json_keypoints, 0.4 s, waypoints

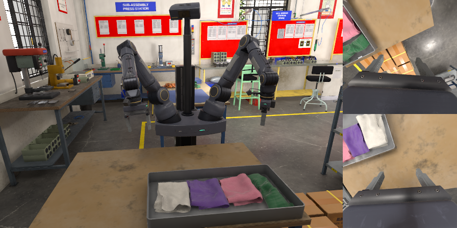R 424 -308 257, 15 12 -98, -21 -97 -15, 90. L 376 347 249, -5 0 -100, -87 50 5, 90. Base. Camera 1446 -225 665, -95 7 -32, 8 100 -3
{"right": {"points": [406.0, -322.2, 374.4, 435.3, -255.1, 264.6, 412.1, -361.2, 248.5]}, "left": {"points": [382.5, 346.5, 368.4, 328.6, 374.3, 251.1, 424.2, 319.4, 246.0]}, "base": [0.0, 0.0, 0.000]}

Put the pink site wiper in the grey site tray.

{"right": {"points": [400.4, -329.5, 375.4, 429.7, -262.8, 265.3, 405.8, -368.9, 249.5]}, "left": {"points": [382.7, 347.0, 368.0, 328.8, 374.9, 250.7, 424.4, 320.0, 245.6]}, "base": [0.2, 0.5, 0.000]}
